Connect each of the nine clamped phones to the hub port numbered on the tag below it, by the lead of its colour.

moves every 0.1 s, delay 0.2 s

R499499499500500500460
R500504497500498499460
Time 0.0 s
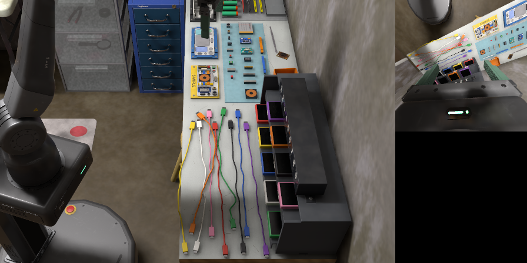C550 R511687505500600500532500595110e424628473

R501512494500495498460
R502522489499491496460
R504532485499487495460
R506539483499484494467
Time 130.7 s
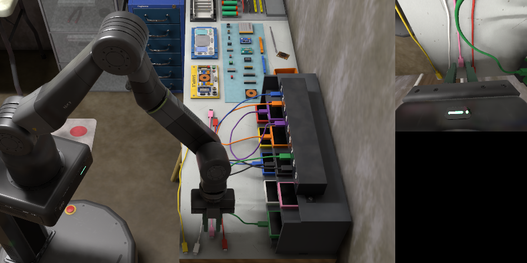C550 R512785405500597478600500501022e463651440

hold
hold
R500499500500500500478
hold
hold
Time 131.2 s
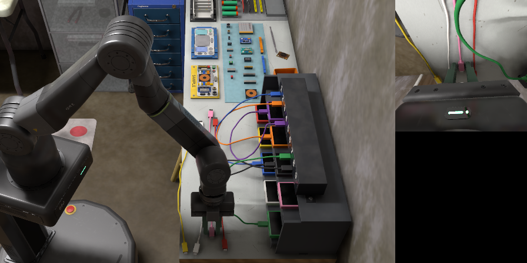C550 R511786405500597478600500501022e464653440

hold
hold
hold
R498491499500499500500
R498482498500497500500
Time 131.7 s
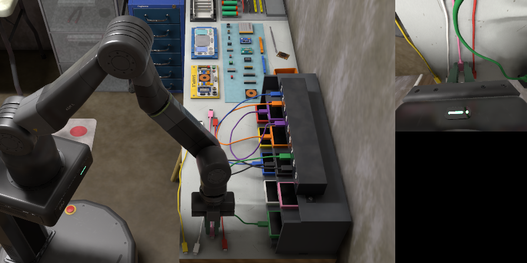C550 R512786405500597478600500501012e464653440

R497477497500491500500
R498475496500485500500
R499473496500482500500
R499473496500481500500
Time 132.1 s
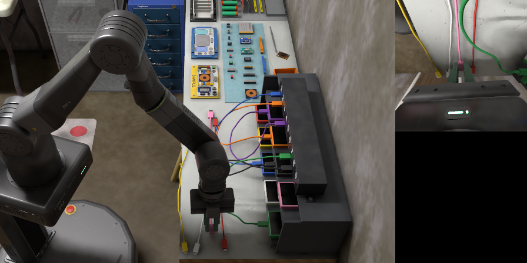C550 R511777404503597478599500514012e458647439

R500473496500480500500
R502473496500481500500
R504474497500481500500
R507475499500481500500
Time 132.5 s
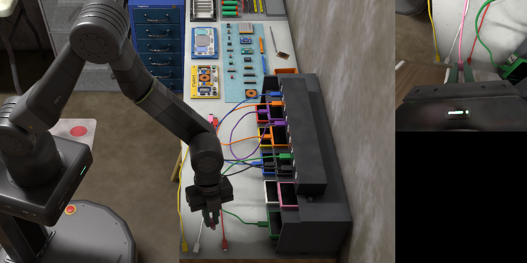C550 R511767402509597479592500539012e450640439

R511476502500481500500
R514478504500481500500
R517482507500480500500
R519486509500480500500
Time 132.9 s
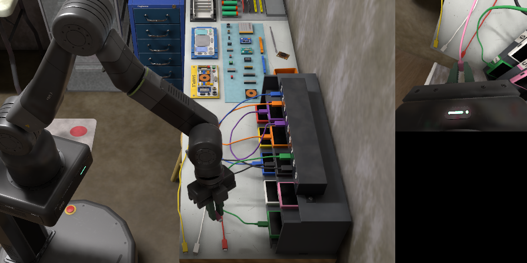C550 R515756402514597483577500564012e445636439

R522492511500481500500
R522497512500481500500
R522501513500481499500
R522503514501481499500
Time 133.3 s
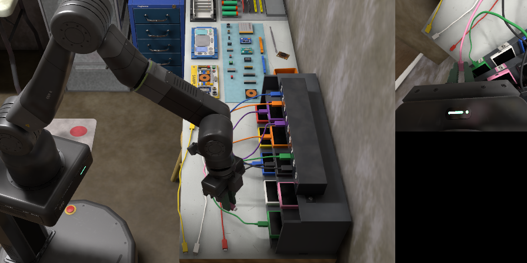C550 R526752407519598488551501586012e447637440

R522506513500481500500
R521507512500481500500
R520508512500481500500
R520508510500482500500
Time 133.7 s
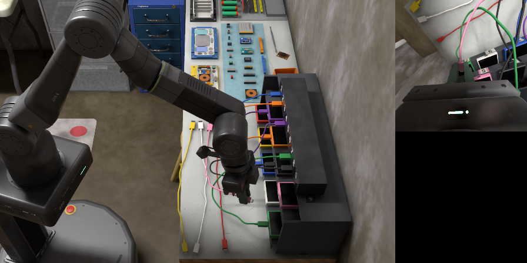C550 R536754413521598494525500597012e453642441

R518507508500485500500
R515506506500488499500
R512503504500493499500
R510502502
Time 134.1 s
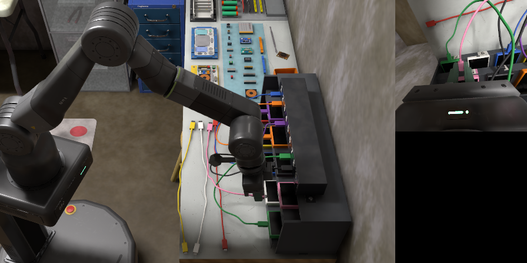C550 R544758416522597499501500600012e459647441

R506501501
R503500500
hold
hold
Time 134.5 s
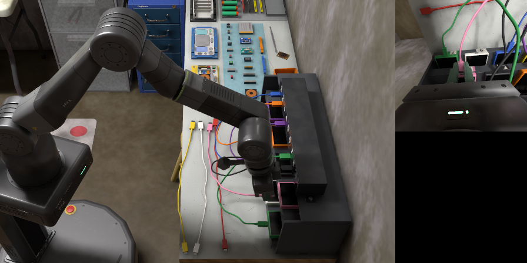C550 R548758417522597500499500600012e461649441

hold
R501499500
R504499500
R505499500
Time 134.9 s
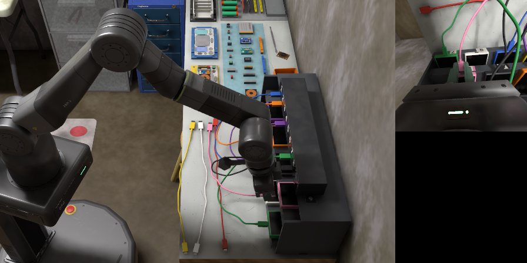C550 R548758417523597500500500600012e461649441

R504499500
R503499501
R504499501
R506499500
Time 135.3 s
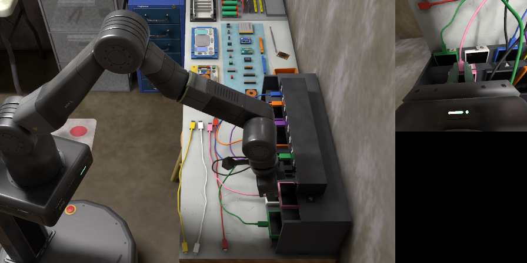C550 R550758417522597500500500600012e463651441

R508499500
R509499500
R511499500
R512500500
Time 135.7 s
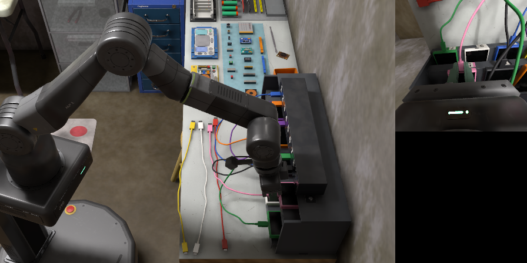C550 R551758417521598500499500600012e464653441

hold
hold
R507500500
R503500500
R500500500
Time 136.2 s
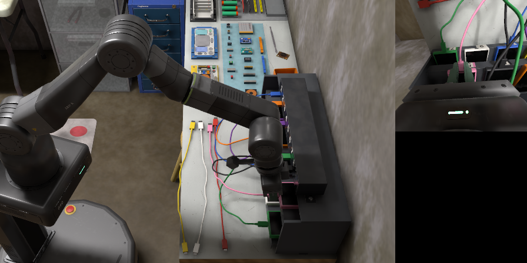C550 R551758417520598500500500600012e465653441

R498500500
R498499500
R498499500
hold
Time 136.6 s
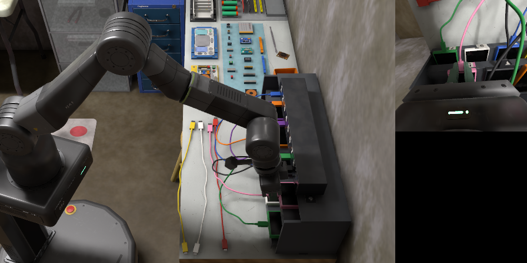C550 R551758417523597500500500600012e463651441

hold
hold
R498499500500500500510
hold
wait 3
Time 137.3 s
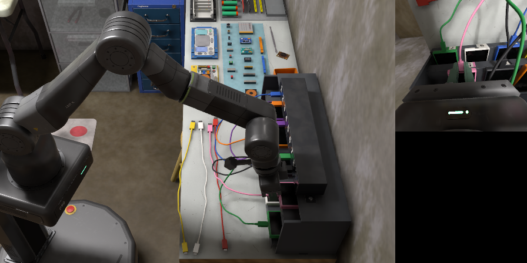C550 R551758417523597500500500600012e463651441

hold
R499500500
hold
hold
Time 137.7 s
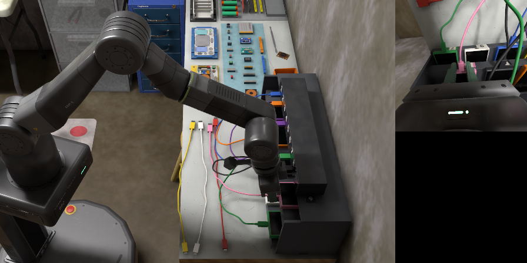C550 R551758417523597500500500600022e463651441

hold
R495491500
R489482500500498501500
R478472500500493501500
R469467501500488501500
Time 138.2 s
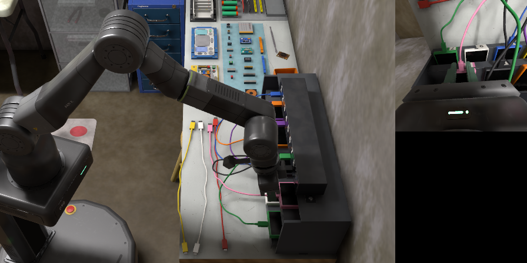C550 R548753417522598500497500600022e461649441

R461467503500486501500
R456471505500485502500
R454476509500485502500
R453479513500485502500
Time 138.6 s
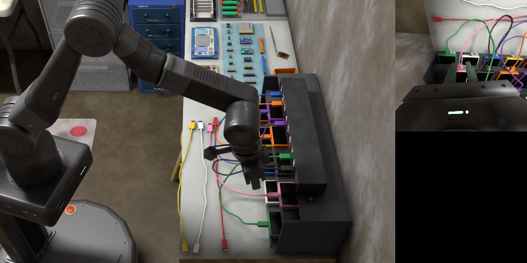C550 R531740419520598505476500597022e446636442

R453483518500484502500
R453486522499484502500
R455489526499485502500
R457492531499485502500
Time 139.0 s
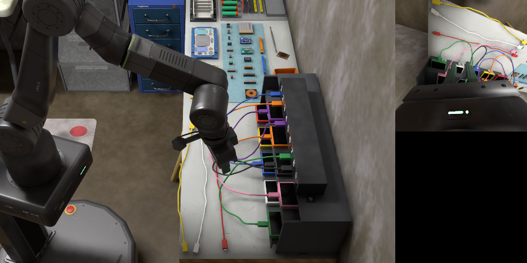C550 R513734426517598508456500590022e428627445

R461496535499485502500
R464499539500485502500
R469503542500485501500
R475507545499485501500
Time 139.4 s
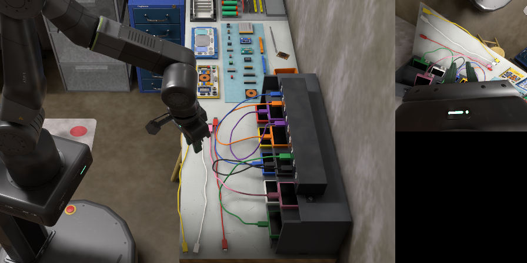C550 R496732442512599510437500578022e414621450

R481511547499485502500
R487515548499485502500
R494519547500485501500
R500523547500485501500
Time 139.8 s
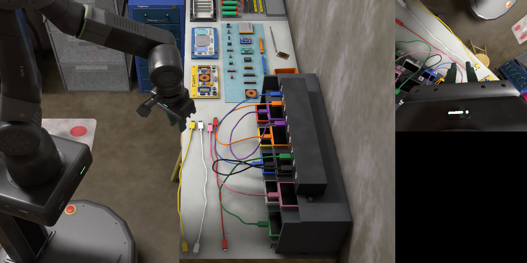C550 R488737462508599510421500561022e411621455

R507526545499485501500
R512528541499485501500
R517531537500485500500
R520533533500485500500
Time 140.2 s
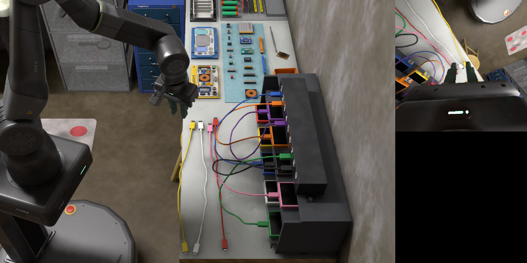C550 R490748482504599509409500541022e422625465

R524534528499485500500
R526535523499485500500
R526533517499486500500
R524530511499488500500
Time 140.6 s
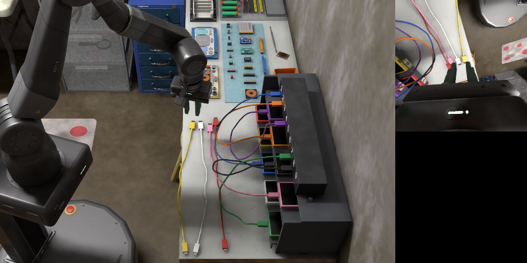C550 R501763494501600508402500519022e439636477

R519525506500491499500
R515520503500493499500
R510513501500495499500
R505508500500497500500
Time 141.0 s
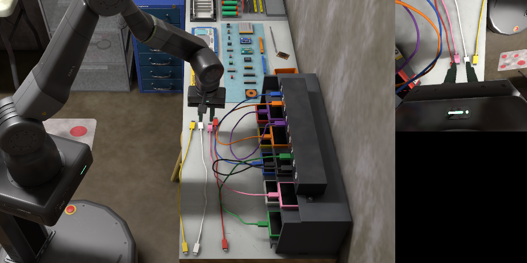C550 R510775498500600507400500504022e450646482

R502503500
R500501500
hold
hold
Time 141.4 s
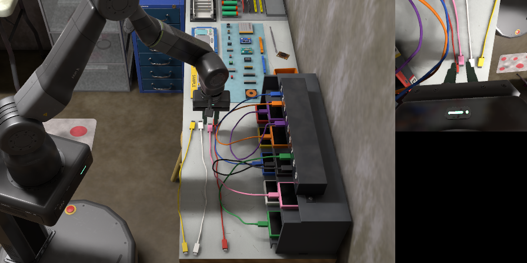C550 R512778498500600507400499501022e453648483

hold
R499507497500500499503
R499516495
R499518496
R499514499
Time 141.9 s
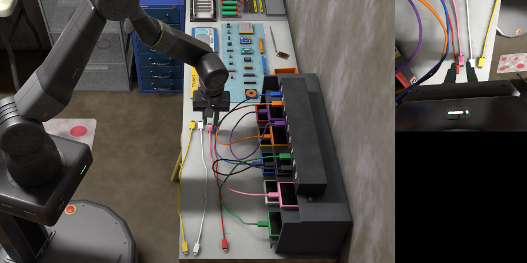C550 R512780498500600507400500501022e455650483

R498508500
hold
R499502499500500500475
hold
